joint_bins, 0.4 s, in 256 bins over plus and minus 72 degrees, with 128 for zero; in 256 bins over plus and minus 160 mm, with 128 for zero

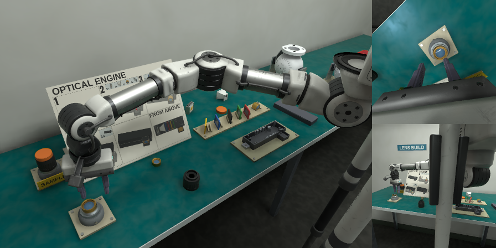R joints -15 95 -98 64 -82 85 -63, 691 467 87, 0 0 -100, 63 78 0, 47. Torso joints 610. Base. Camera 259 722 657, 43 -67 -60, -82 -57 5

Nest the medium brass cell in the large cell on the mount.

155 130 127 163 126 123 139 108 128 128 128 128
